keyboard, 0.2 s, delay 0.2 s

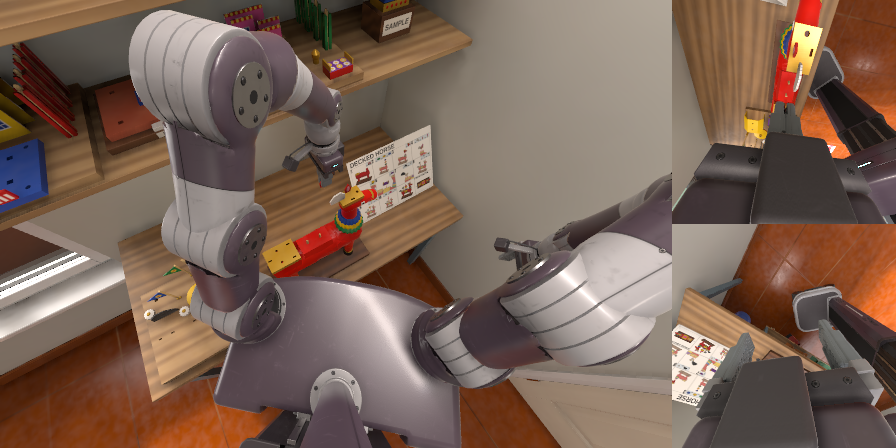R 440 646 182, 1 100 0, -20 0 -98, 94. L -29 542 408, -1 100 1, 50 1 -86, 3. Base. Camera 1045, 0 89 46, 100 0 0

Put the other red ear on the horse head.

L> d26 f13 w3 x3
